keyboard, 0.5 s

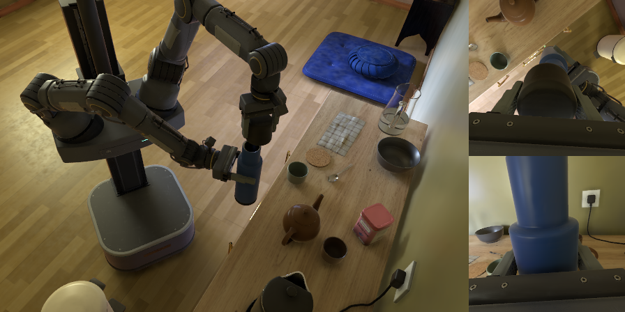R 103 880 715, 95 0 -30, -30 0 -95, 72. L 101 711 723, 0 100 0, -95 0 -32, 72. Camera 1062, 3 75 66, 100 -5 0

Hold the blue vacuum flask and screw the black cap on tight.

R> w1 x10 L> a11 s1 q1 x10
